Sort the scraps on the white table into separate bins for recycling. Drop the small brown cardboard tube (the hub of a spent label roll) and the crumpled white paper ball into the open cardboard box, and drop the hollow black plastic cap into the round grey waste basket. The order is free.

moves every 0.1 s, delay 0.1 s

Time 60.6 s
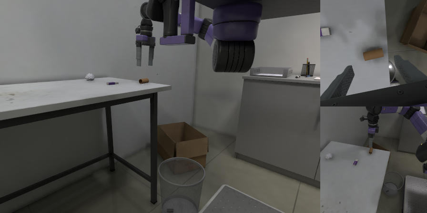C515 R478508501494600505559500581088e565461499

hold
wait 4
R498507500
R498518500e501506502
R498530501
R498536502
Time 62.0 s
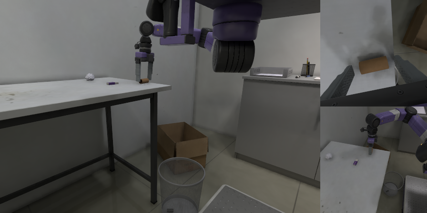C515 R477530502493600505559500581078e566471503

R500501500
hold
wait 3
R500499499500500500497
hold
R500498499500500500497
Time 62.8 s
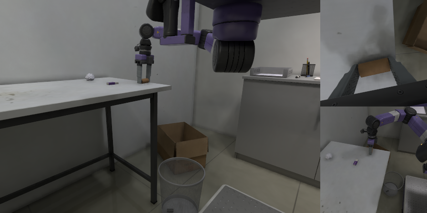C515 R476532502493600505559500581060e565472503

R501498500
R501499500500500500497
R500499500
R500493499500500500497
R500484499
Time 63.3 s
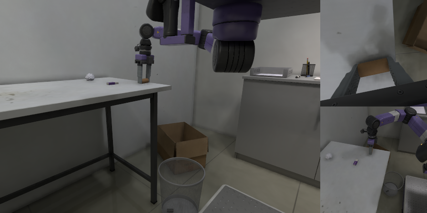C515 R476532502493600505559500581057e565472503

R501473500500500500497
R501463499
R501463499
R501470499
R501482499
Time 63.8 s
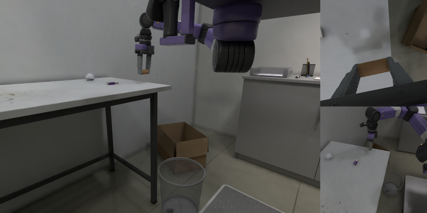C515 R477517502493600505559500581057e565465501

R500492499
hold
hold
hold
R506501507
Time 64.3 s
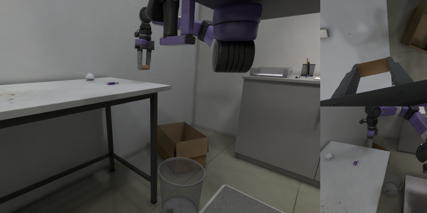C515 R477513501493600505559500581057e565463500

R513504517
R521508528500501499500
R526511535501502499500
R529515538501503499500
R530519539502503500500
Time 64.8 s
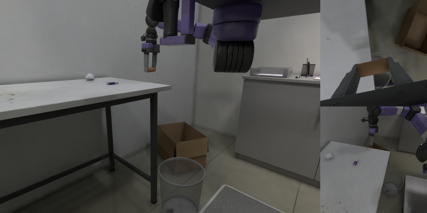C515 R487517515494600505561499579057e572466501

R528525537502502500500
R525531533502502499500
R521537530502502499500
R519541527503502500500
R517543525503503500500
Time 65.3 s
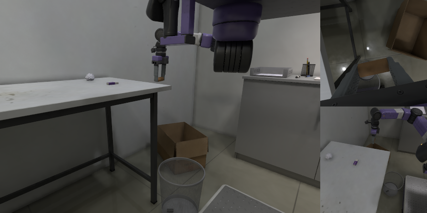C515 R500535533495600508564497577057e583476501

R515543523503503500500
R515544523503502500500
R515544522503502500500
R515544522504503500500
R515544522504503500500
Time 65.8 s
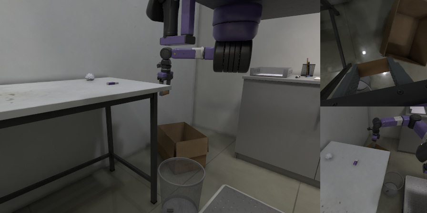C515 R509560546496599513568493573057e588490502

R516545522504502500500
R516545522504502500500
R516544521504503500500
R516544521505503501500
R516545521505503501500
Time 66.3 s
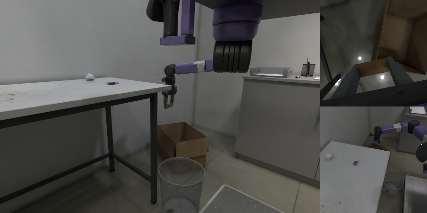C515 R517583558497598519571489570057e591503501

R517545521505503501500
R517544520505502500500e500529494
R517544520506502500500
R516545519506503501500
R517545519506503501500
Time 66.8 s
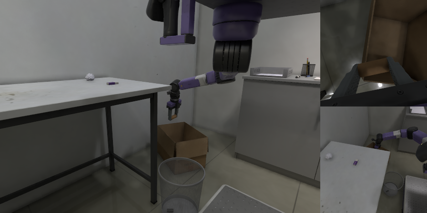C515 R527611570497596529575483564057e591518498

R518545518506503501500
R518544517507503501500
R519545517507503501500
R519545516507503502500e489532489
R518543513507503502500
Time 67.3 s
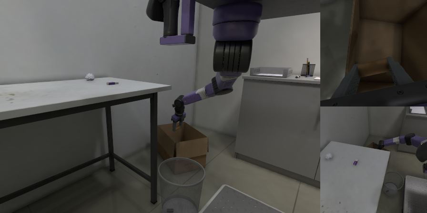C515 R537637580497592539578478558057e587533494

R517540511506503501500
R514530509505503501500
R509520505504502501529
R505509503
hold
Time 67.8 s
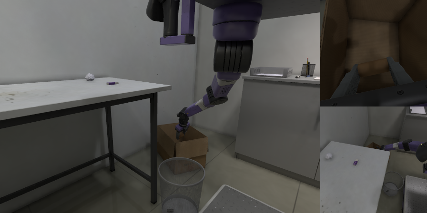C515 R545654584497588547581475553057e579546489

hold
hold
hold
hold
hold
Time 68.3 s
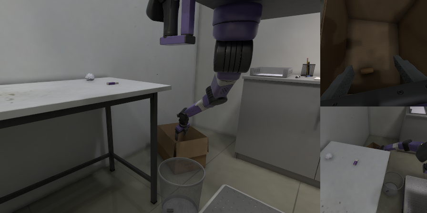C515 R545655584497588547581474552086e578546489

hold
hold
hold
hold
hold
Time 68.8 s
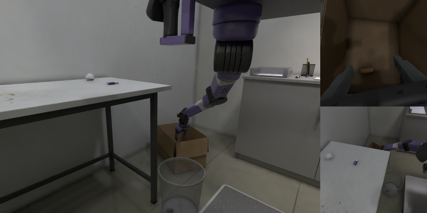C515 R545654584497588547581474552086e578546489

hold
hold
hold
R498489501500500500505
R494478502
R490465504499499501500
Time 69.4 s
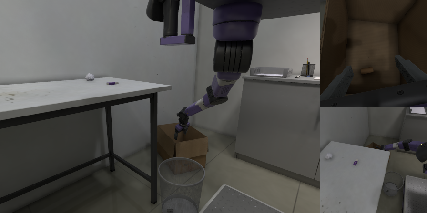C515 R545653585497588547581474552091e579545490

R486456504499498502500
R482450503499498502500e517476508
R479449501499498502500e513477508
R476449500499498502500e509475508
R475450498499498502500e505475509
